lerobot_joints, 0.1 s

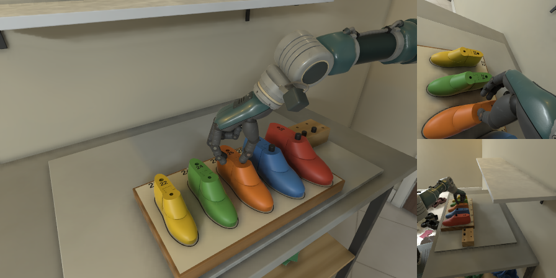R joints 112 61 -104 129 81 -56 35, 446 -93 916, 0 -1 -100, 78 63 -1, 24, tips 14 28 124, 24 66 125, 6 66 125, -10 40 66, -22 39 59. Torso joints 559. Base. Camera 167 221 1226, 63 -56 -54, -67 -74 -1
{"j1.pos": 111.6, "j2.pos": 60.7, "j3.pos": -103.9, "j4.pos": 129.4, "j5.pos": 81.1, "j6.pos": -56.1, "j7.pos": 34.6, "grip.pos": 25, "thumb_x.pos": 14.1, "thumb_y.pos": 27.6, "thumb_z.pos": 123.7, "index_x.pos": 23.5, "index_y.pos": 65.9, "index_z.pos": 125.2, "middle_x.pos": 6.5, "middle_y.pos": 66.3, "middle_z.pos": 125.0, "ring_x.pos": -9.8, "ring_y.pos": 40.2, "ring_z.pos": 66.0, "little_x.pos": -21.6, "little_y.pos": 38.9, "little_z.pos": 59.4, "t1.pos": 559.1, "forward.pos": 0.0, "left.pos": 0.0, "turn_left.pos": 0.0}

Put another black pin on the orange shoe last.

{"j1.pos": 111.1, "j2.pos": 61.1, "j3.pos": -104.2, "j4.pos": 129.7, "j5.pos": 80.4, "j6.pos": -55.5, "j7.pos": 34.7, "grip.pos": 24, "thumb_x.pos": 15.7, "thumb_y.pos": 26.8, "thumb_z.pos": 124.6, "index_x.pos": 23.5, "index_y.pos": 64.4, "index_z.pos": 125.2, "middle_x.pos": 6.4, "middle_y.pos": 65.5, "middle_z.pos": 125.0, "ring_x.pos": -9.8, "ring_y.pos": 40.4, "ring_z.pos": 65.3, "little_x.pos": -21.4, "little_y.pos": 38.9, "little_z.pos": 59.5, "t1.pos": 558.3, "forward.pos": 0.1, "left.pos": 0.0, "turn_left.pos": 0.0}
